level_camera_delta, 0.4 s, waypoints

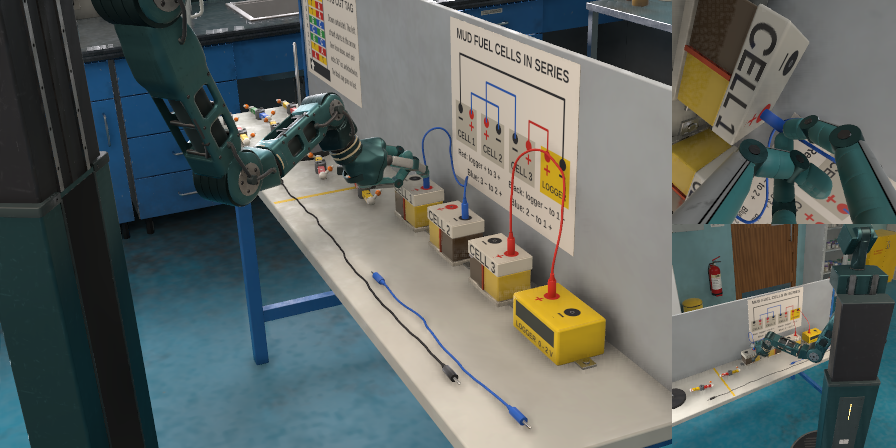R 118 634 1670, 87 38 31, 37 -92 10, 14, tips 0 30 106, 7 4 149, -7 4 149. Base. Camera 743, -3 40 92, 100 7 0

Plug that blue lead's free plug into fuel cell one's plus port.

R499502500500500500511t500499498i509505500m492505500 B500500500
